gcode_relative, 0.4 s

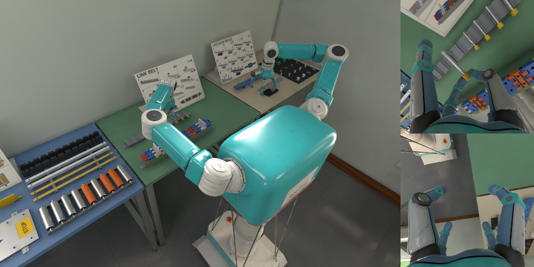R 374 -362 249, -1 -2 -100, 58 -81 1, 96, tips 0 -55 123, 55 0 123, 0 54 123, -55 0 123. L 612 120 143, 21 1 -98, 5 -100 0, 7, tips 0 11 123, 79 0 121, 0 -10 123, -85 0 117. Base. Camera -260 594 951, 55 -45 -70, -62 -79 2

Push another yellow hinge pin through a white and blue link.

T1 G91 G1 X0.0 Y0.0 Z0.0 A0.0 B0.0 C0.0 S96.2
T2 G91 G1 X-78.5 Y-9.4 Z5.1 A0.0 B-0.3 C-0.1 S0.0
